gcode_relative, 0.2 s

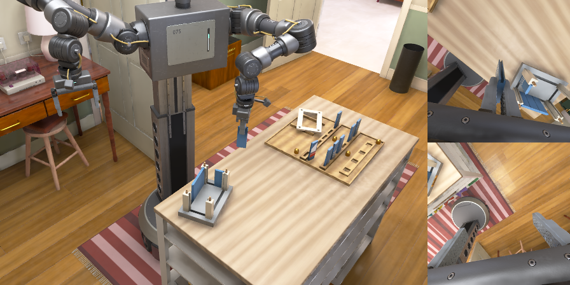R 344 -507 445, 0 0 -100, 0 -100 0, 110. L 446 85 246, 0 0 -100, 78 -62 0, 8. Base. Camera 1506 -607 1141, -70 37 -61, 45 89 3

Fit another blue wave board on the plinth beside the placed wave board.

T2 G91 G1 X5.7 Y-47.7 Z5.0 A0.3 B0.1 C-4.7 S0.3
